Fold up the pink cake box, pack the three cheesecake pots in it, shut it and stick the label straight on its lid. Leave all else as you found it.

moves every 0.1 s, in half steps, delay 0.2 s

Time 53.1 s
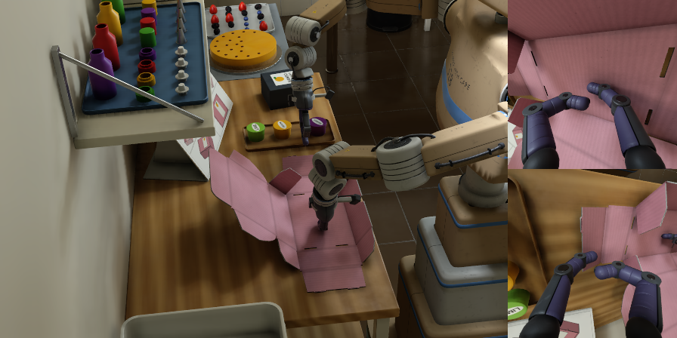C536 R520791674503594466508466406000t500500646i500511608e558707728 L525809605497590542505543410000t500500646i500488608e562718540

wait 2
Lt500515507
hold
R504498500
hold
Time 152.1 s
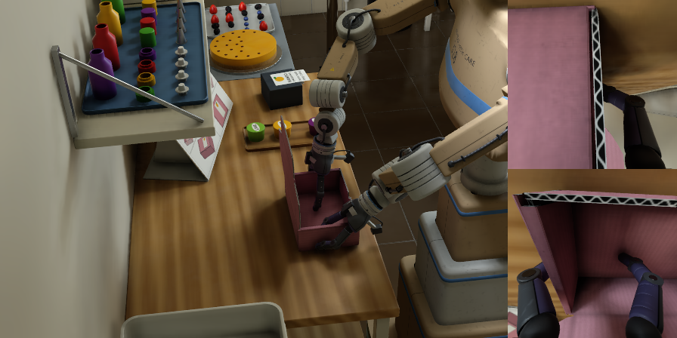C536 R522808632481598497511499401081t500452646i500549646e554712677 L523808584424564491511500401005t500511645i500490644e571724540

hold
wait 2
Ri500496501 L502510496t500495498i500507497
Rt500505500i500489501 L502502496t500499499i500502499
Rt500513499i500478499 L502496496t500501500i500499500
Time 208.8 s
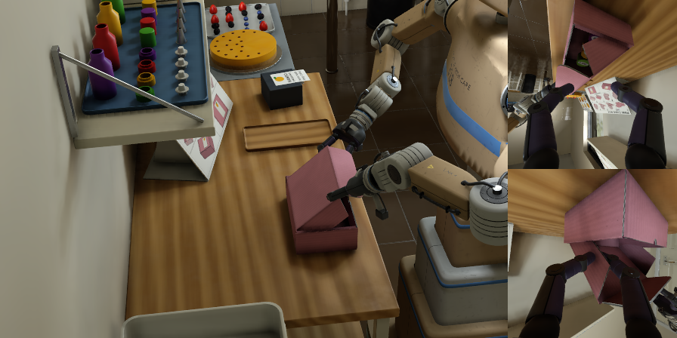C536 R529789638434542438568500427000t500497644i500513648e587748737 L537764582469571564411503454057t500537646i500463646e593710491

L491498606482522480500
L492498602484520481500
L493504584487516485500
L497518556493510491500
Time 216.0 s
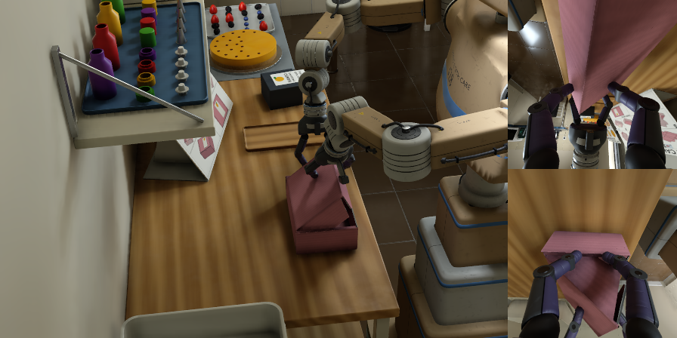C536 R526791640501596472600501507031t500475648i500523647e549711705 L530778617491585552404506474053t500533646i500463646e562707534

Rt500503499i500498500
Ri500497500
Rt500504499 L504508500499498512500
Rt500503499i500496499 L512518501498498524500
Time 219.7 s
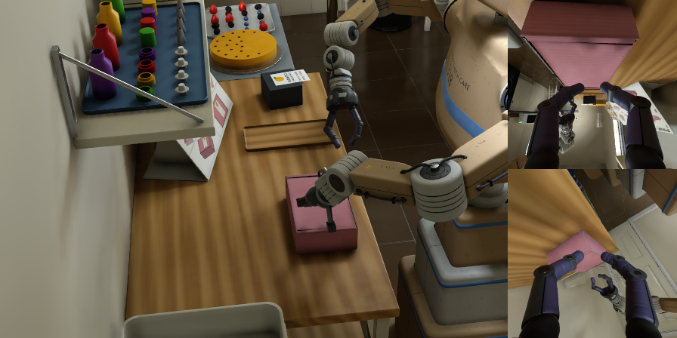C536 R547785661499566425582457461026t500479646i500521647e585721752 L522781589490572569401501485021t500519645i500481646e573712510

R497500608460540477500
R497502612460540479500 Lt500503501
R497502612462542479500
R497500608462540477500
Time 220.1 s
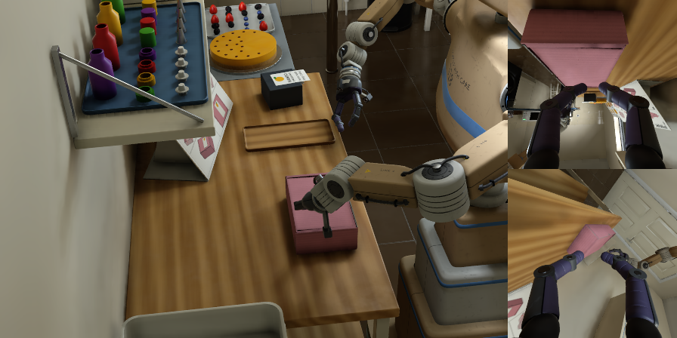C536 R548784682482542411557431456026t500479646i500521647e603715761 L521780587490571570401500486020t500519646i500483646e574712509

R499500606462540477500
R499502604462540479500
R500500602462540479500
R500500596462538479500
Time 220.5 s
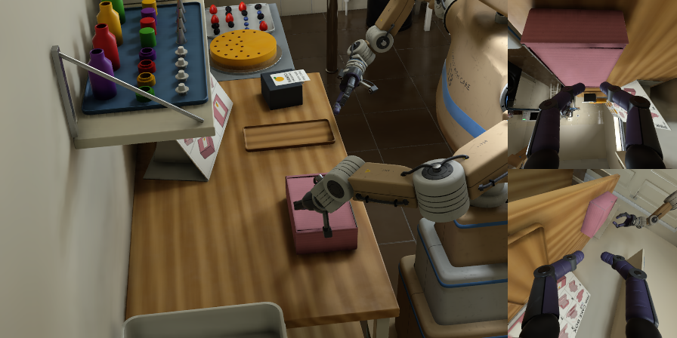C536 R546784706461522411530411465026t500479646i500521647e609717762 L521780587490571570401500486022t500520646i500481647e574712509

R499502586463538481500
R498506578467536481500
R491506559473530486500
R489508539479524490500
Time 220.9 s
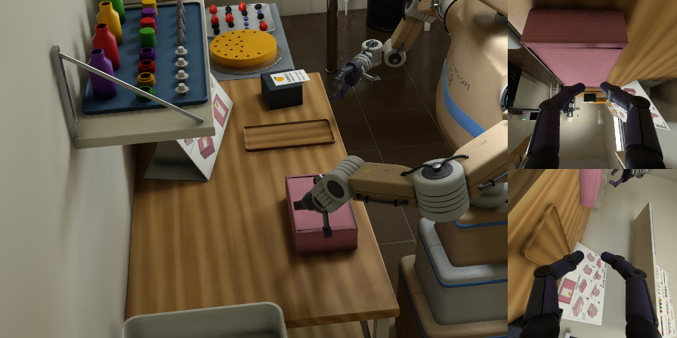C536 R545784728439508421507401485026t500479646i500521647e615734757 L521780587490571570401500486022t500520646i500481647e574712509

R492504519488516495500
R500500506496508498500
R502498500
hold
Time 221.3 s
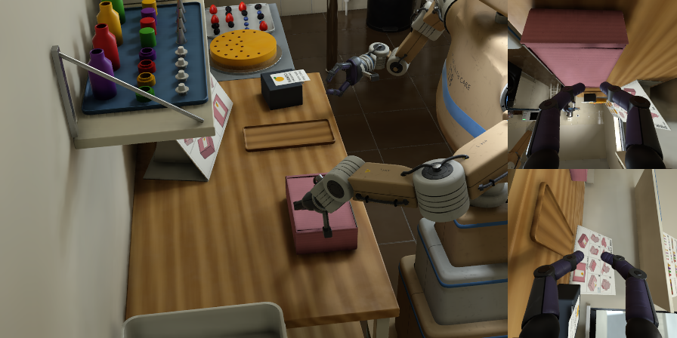C536 R542785738427502431498400499026t500479646i500521647e620743752 L521780587490571570401500486022t500520646i500481647e574712509

B500499500
B500492500
B500479500
B500465501
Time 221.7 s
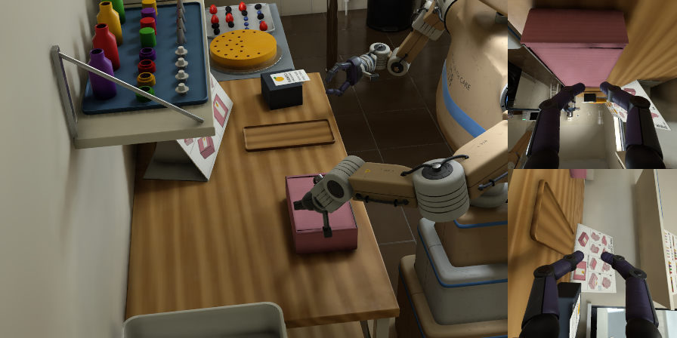C536 R542785738427502432497400500026t500479646i500521647e620743753 L521780587490571570401500486022t500520646i500481647e574712510

B501454501
B501447501
B501445501
B500450500
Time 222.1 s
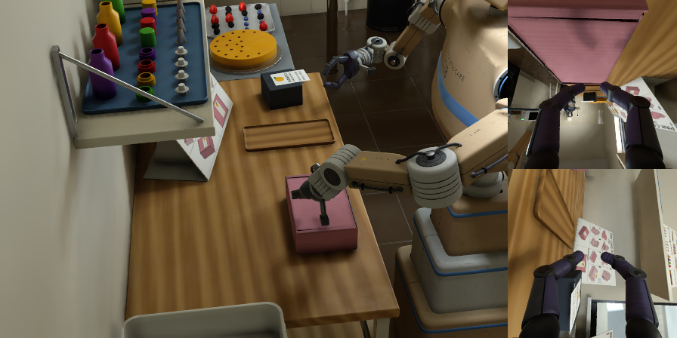C536 R541785752427503432497400499026t500479646i500521647e618743766 L520780601490570570401500486022t500520646i500481647e572712524

B500457500
B500469500
B500483500
hold
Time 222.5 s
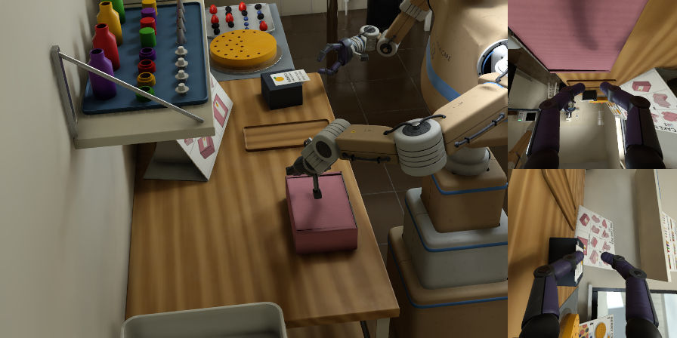C536 R538786774427502432497400500026t500479646i500521647e616742789 L518780623490571570401500486022t500520646i500481647e571712545

hold
hold
hold
hold
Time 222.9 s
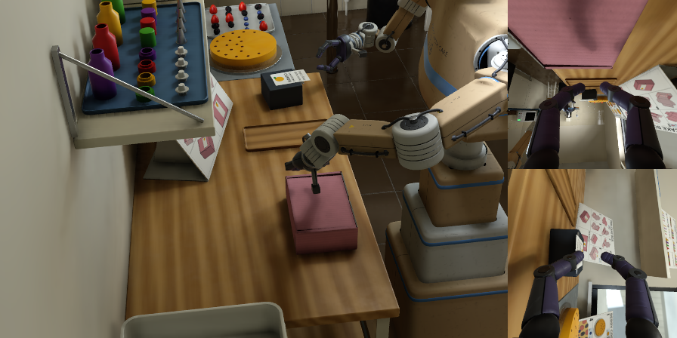C536 R538785778427503432497400499026t500479646i500521647e616742793 L517780626490570570401500486022t500520646i500481647e571712549

hold
hold
R502498496
R497508494
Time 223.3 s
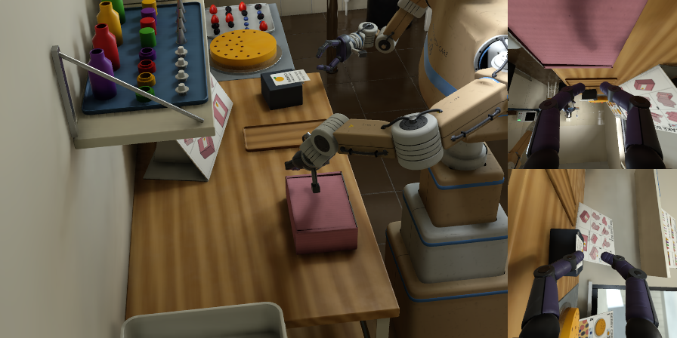C536 R538785778427502432497400500026t500479646i500521647e616743793 L517780627490571570401500486022t500520646i500481647e570712550

R491518491500500502500
R485528489500500504500
R479532484500500504500
R471524483500500502500
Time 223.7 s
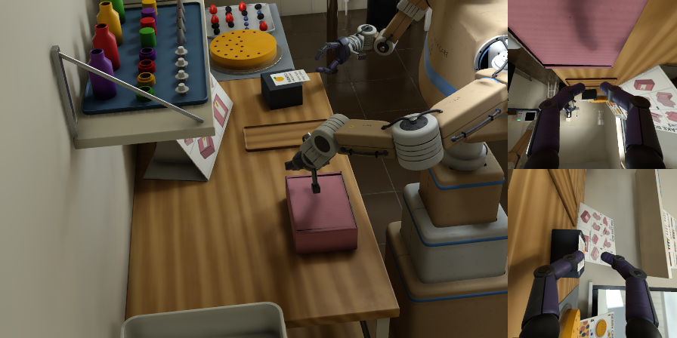C536 R537788777427502432498400500026t500479646i500521647e615746791 L517780627490571570401500486022t500520646i500481647e570712549

R465510485
R467502487
R475498492
R488498495
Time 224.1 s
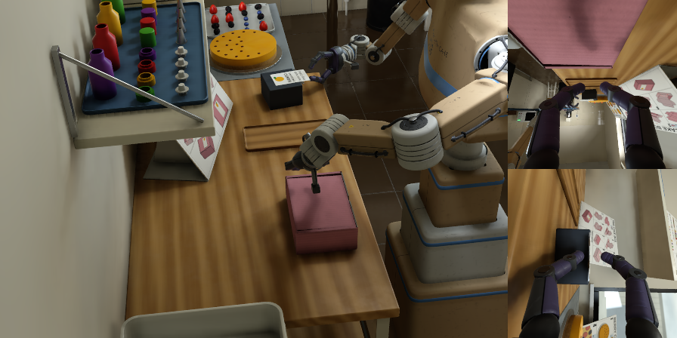C536 R530793774427500431500400500026t500479646i500521647e609753784 L517780627490571570401500486022t500520646i500481647e570712549

hold
R502496498
hold
hold
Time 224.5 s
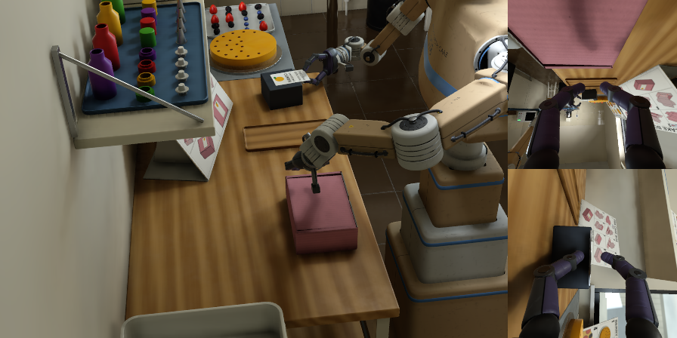C536 R527794773427500432500400500026t500479646i500521647e606753784 L517780627490571570401500486022t500520646i500481647e570712549

hold
hold
R502496496
hold
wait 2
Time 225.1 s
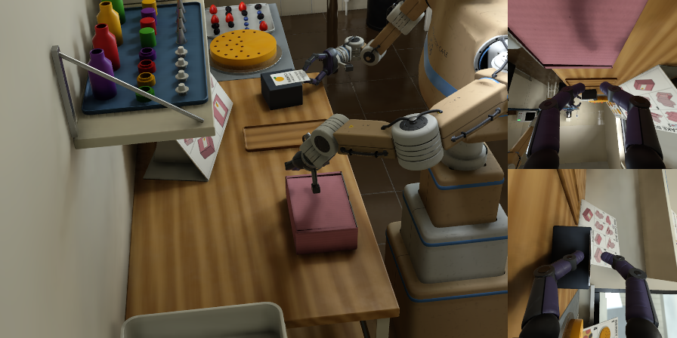C536 R526794773427500432500400500026t500479646i500521647e606752784 L517780627490571570401500486022t500520646i500481647e570712549

Rt500505500i500494500
hold
Rt500505500i500494500
Rt500505500i500494500
Rt500505500i500494500
Rt500505500i500494500
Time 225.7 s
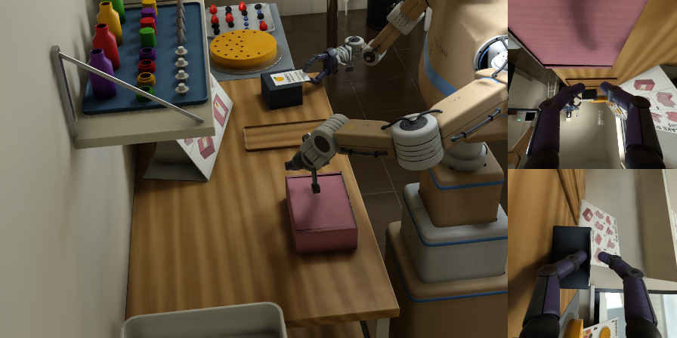C536 R526794773427500432500400500016t500484646i500516647e606752784 L517780627490571570401500486022t500520646i500481647e570712549

Rt500505500i500494500
Rt500505500i500494500
Rt500505500
Rt500504498i500493497
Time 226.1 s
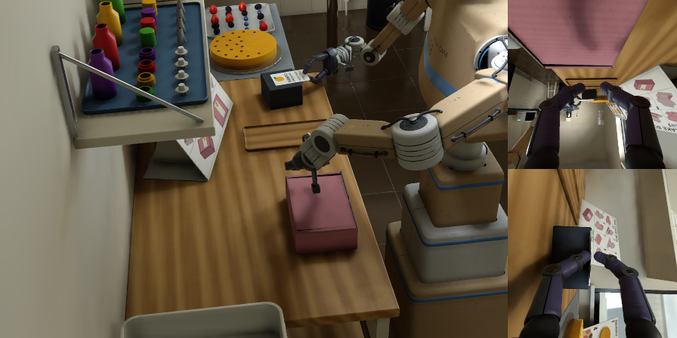C536 R526794773427500432500400500003t500490646i500509647e606752784 L517780627490571570401500486022t500520646i500481647e570712549

R500496498t500514493i500478488
Rt500523486i500465476
Rt500527482i500461470
R500496498i500462471
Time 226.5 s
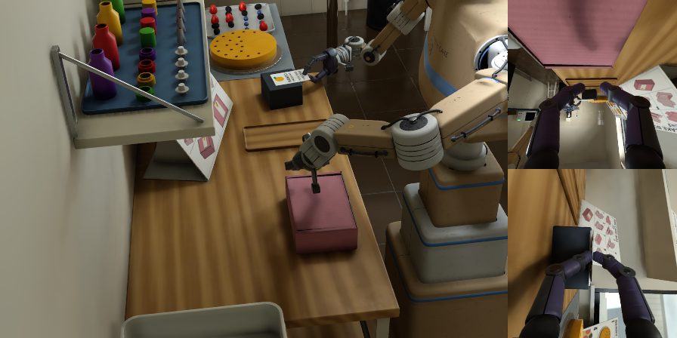C536 R526794773427500432500400500000t500493646i500506647e606752784 L517780627490571570401500486022t500520646i500481647e570712549

hold
Ri500461471
Rt500526484
R500496498
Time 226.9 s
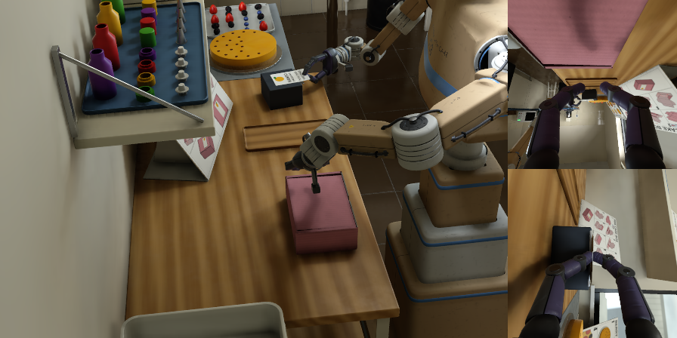C536 R526793772427500432500400500000t500495645i500505646e606752784 L517780627490571570401500486022t500520646i500481647e570712549

R504494500
R514486501
R524478504500500502500
R534474507
R540470507499500506500
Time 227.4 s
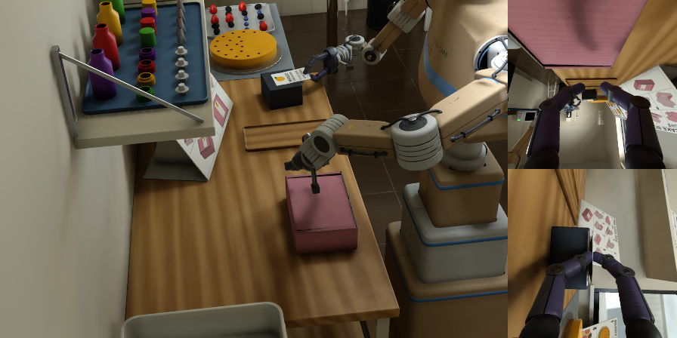C536 R527792773427500432500400500000t500495645i500505646e607751785 L517780627490571570401500486022t500520646i500481647e570712549

R546466506497498508500
R546466506497498508500
R542470506499500508500
R530476505499500506500
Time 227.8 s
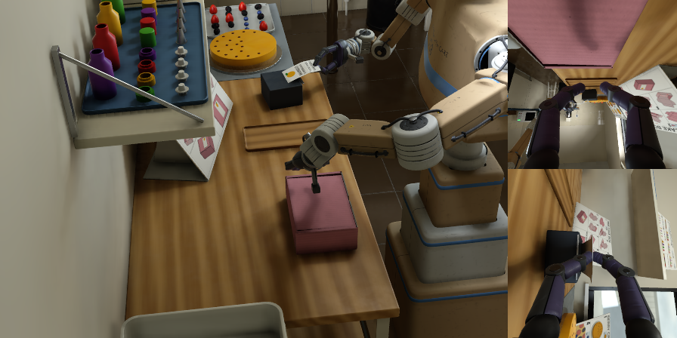C536 R536786775427497432503400501000t500495645i500505646e614747789 L517780627490571570401500486022t500520646i500481647e570712549

hold
hold
hold
R502496498500500502500
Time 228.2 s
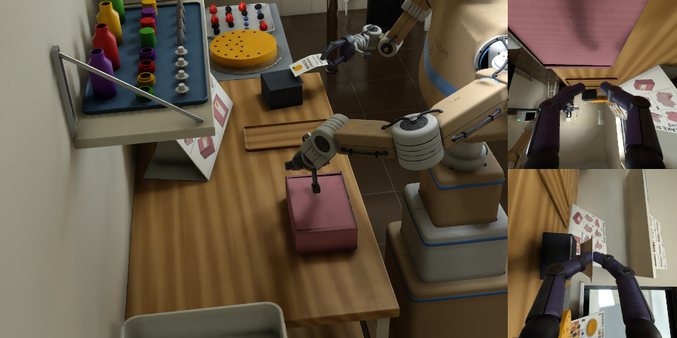C536 R541783776427495432506400501000t500495645i500505646e618745791 L517780627490571570401500486022t500520646i500481647e570712549

hold
hold
B500504500
B500515500
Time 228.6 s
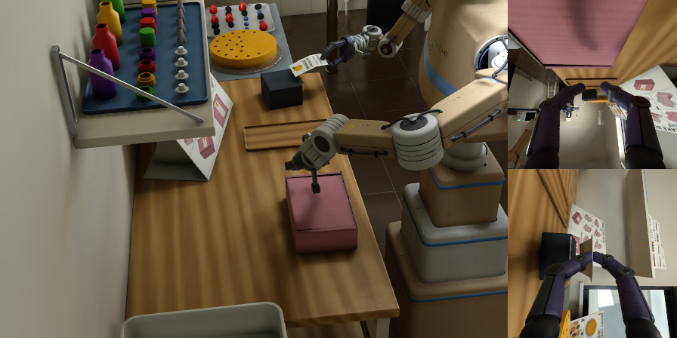C536 R541783776427494432507400501000t500495645i500505646e619746790 L517780627490571570401500486022t500520646i500481647e570712549

B500530500
B501543500
B501551501
B501552501
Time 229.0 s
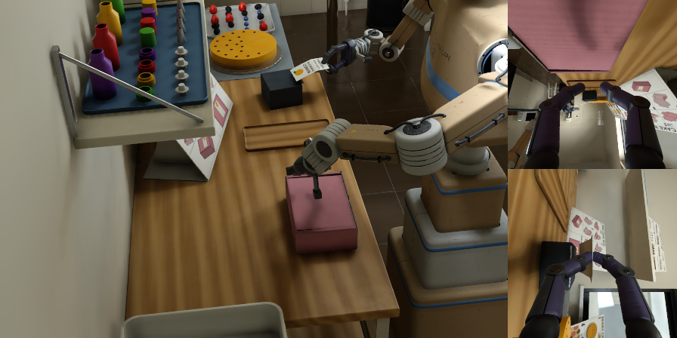C536 R542783768427494432507400501000t500495645i500505646e619745784 L518780618490571570401500486022t500520646i500481647e571712542

R502498500 B501546500
B501537500
B500522500
hold
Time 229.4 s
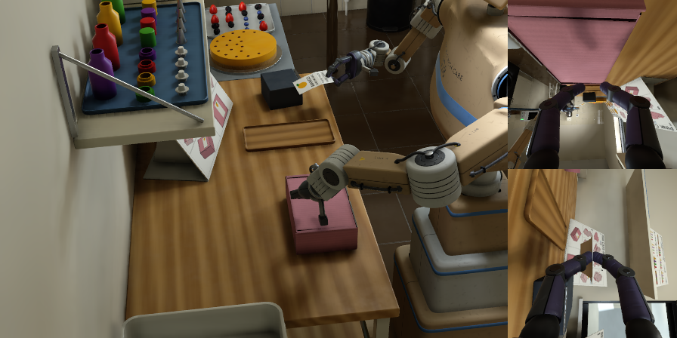C536 R543782745427494432507400501000t500495645i500505646e620746762 L519780596490570570401500486022t500520646i500481647e572712521

hold
hold
hold
hold
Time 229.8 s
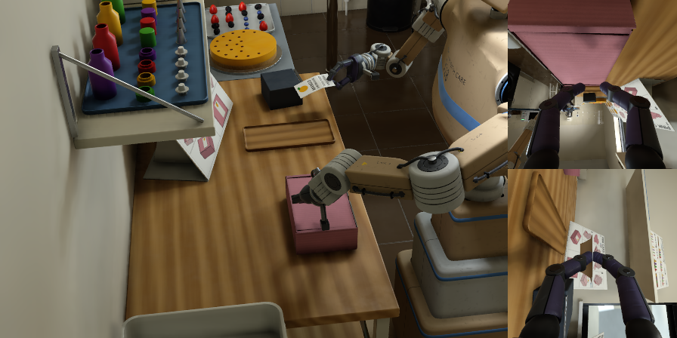C536 R543783742427494432507400501000t500495645i500505646e621746756 L520780593490571570401500486022t500520646i500481647e573712516

hold
hold
hold
R498488482500506498500
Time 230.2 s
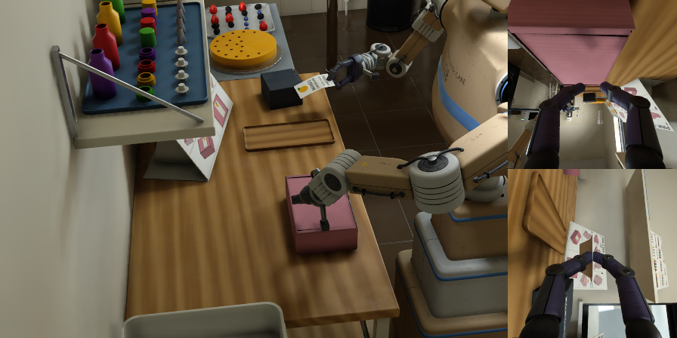C536 R543783742427494432507400501000t500495645i500505646e621746756 L520780593490571570401500486022t500520646i500481647e573712516

R493478461500512496500e500426546
R493472439501518492500
R493472417501522490500
R496480403501518488500
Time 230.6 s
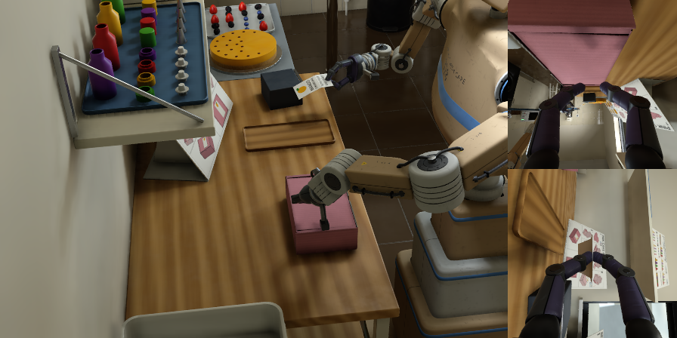C536 R542780737423495436505400501000t500495645i500505646e621738762 L520780593490571570401500486022t500520646i500481647e573712516

R501488394503508490500
R502492388503502492500
R502496386501498494500
R502496388500498496500
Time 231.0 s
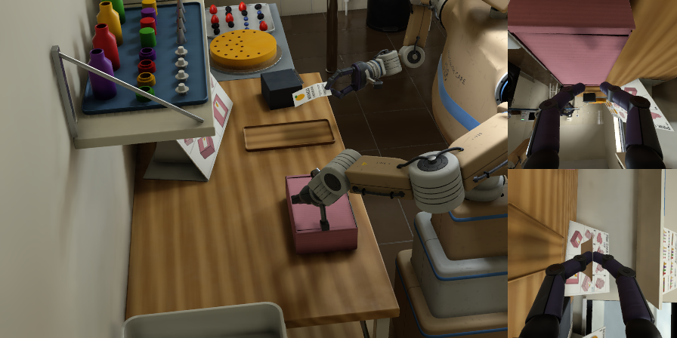C536 R540777716416502445498400500000t500495645i500505646e618725767 L520780593490571570401500486022t500520646i500481647e573712516

R502496388501498494500
R504496388501498494500
R502494388501498494500
R502496388501498494500
